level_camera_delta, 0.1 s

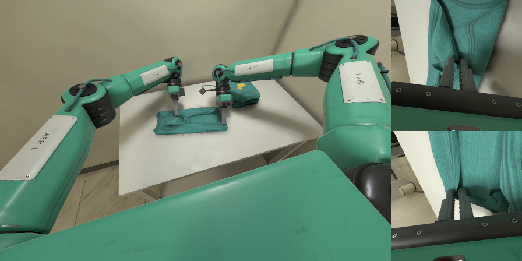R 129 507 402, 6 74 -67, -6 68 73, 9. L -91 500 447, 6 75 -66, -7 67 74, 10. Camera 531, 0 82 57, 100 0 0

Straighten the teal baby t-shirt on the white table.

R501497499500500500506 L501498498500501500503
